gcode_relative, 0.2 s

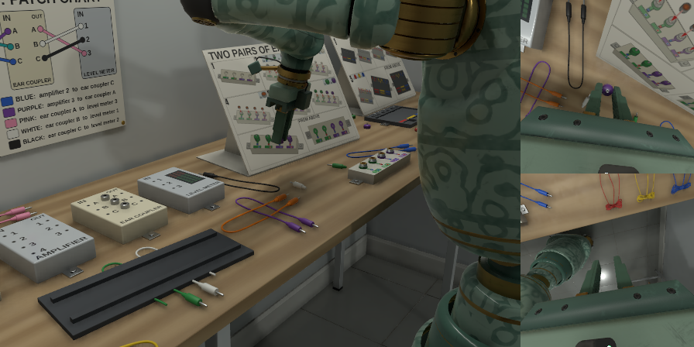R 308 -414 193, 1 1 -100, 26 -97 -1, 25. L 468 167 94, 18 10 -98, 43 -90 -1, 19. Base. Camera -366 832 405, 76 -55 -35, -59 -81 0

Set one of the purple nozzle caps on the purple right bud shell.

T2 G91 G1 X-16.1 Y-45.0 Z-0.5 A0.0 B-0.3 C0.0 S9.7
